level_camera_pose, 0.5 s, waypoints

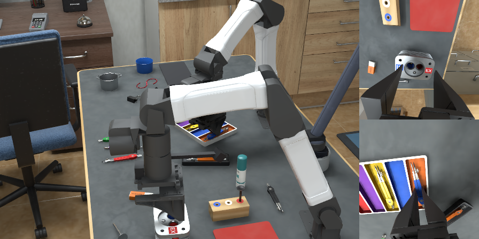R 108 794 1294, 0 100 0, 69 0 -73, 13. L -6 693 822, 2 100 -3, 6 -3 -100, 75. Camera 815, -1 50 87, 100 1 0
R527698573500600500569500427013 L499673455502600497506497400075

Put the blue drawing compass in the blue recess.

R524693577500600500565500424003
